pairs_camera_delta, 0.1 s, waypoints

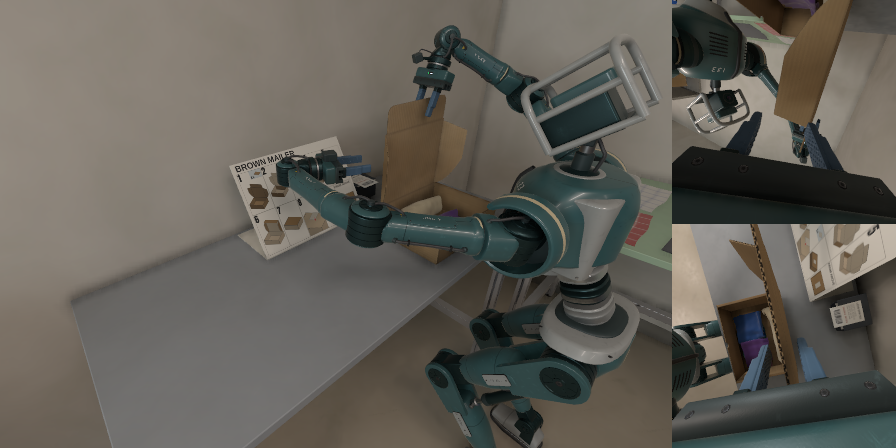R 271 -352 1053, -26 91 32, -63 -41 66, 36. L 73 -169 942, 95 -16 26, -30 -53 80, 59. Base. Camera 624, -2 -86 -52

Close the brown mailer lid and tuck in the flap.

R: position x=-18 y=+10 z=-11 rotation rx=+0.0 ry=-0.1 rz=+0.1 grip=-5 | L: position x=+0 y=+0 z=+0 rotation rx=-0.5 ry=-0.5 rz=+0.1 | base forward=+0 left=+0 turn_left=+0.0
